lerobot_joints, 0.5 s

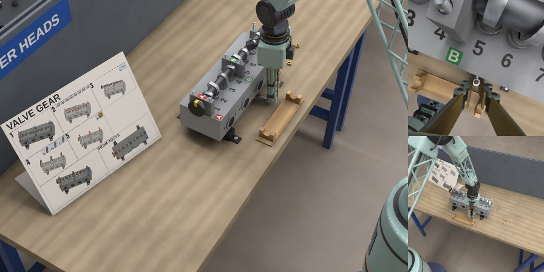R joints 23 37 120 -5 26 -33, 615 -256 38, -5 -2 -100, 26 -97 0, 17. Torso joints 120. Camera 59 1106 1438, 35 -58 -74, -86 -51 0
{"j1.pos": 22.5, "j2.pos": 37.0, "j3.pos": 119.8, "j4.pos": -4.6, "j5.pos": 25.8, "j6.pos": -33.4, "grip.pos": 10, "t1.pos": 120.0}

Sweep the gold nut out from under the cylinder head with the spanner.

{"j1.pos": 22.3, "j2.pos": 36.6, "j3.pos": 121.0, "j4.pos": -6.7, "j5.pos": 24.4, "j6.pos": -50.0, "grip.pos": 0, "t1.pos": 120.0}
